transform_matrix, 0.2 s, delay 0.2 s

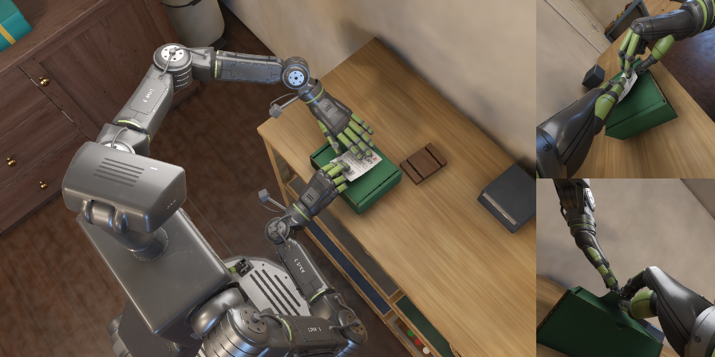R 473 3 94, 91 4 -42, 41 2 91, 0, tips 15 42 124, 24 53 125, 6 53 125, -10 43 56, -22 42 51. L 527 91 59, 6 -14 -99, -13 98 -14, 29, tips 56 -104 74, 27 -143 97, 5 -153 102, -18 -145 97, -40 -123 85. Base. Camera 129 -442 1450, 13 37 -92, 78 -61 -14
right matrix: -0.042 0.415 0.909 0.473 0.999 0.022 0.036 0.003 -0.004 0.910 -0.415 0.094; gripper: 0.000; thumb: 0.015 0.042 0.124; index: 0.024 0.053 0.125; middle: 0.006 0.053 0.125; ring: -0.010 0.043 0.056; little: -0.022 0.042 0.051
left matrix: -0.990 -0.126 0.060 0.527 -0.133 0.981 -0.138 0.091 -0.041 -0.145 -0.989 0.059; gripper: 0.029; thumb: 0.056 -0.104 0.074; index: 0.027 -0.143 0.097; middle: 0.005 -0.153 0.102; ring: -0.018 -0.145 0.097; little: -0.040 -0.123 0.085
base: 0.000 0.000 0.000

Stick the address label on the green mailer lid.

right matrix: -0.041 0.415 0.909 0.472 0.999 0.022 0.035 0.004 -0.005 0.909 -0.416 0.093; thumb: 0.016 0.050 0.121; index: 0.022 0.047 0.122; middle: 0.005 0.049 0.122; ring: -0.011 0.042 0.056; little: -0.021 0.041 0.051
left matrix: -0.990 -0.127 0.063 0.526 -0.135 0.981 -0.139 0.090 -0.044 -0.146 -0.988 0.031; index: 0.027 -0.143 0.096; ring: -0.017 -0.145 0.097
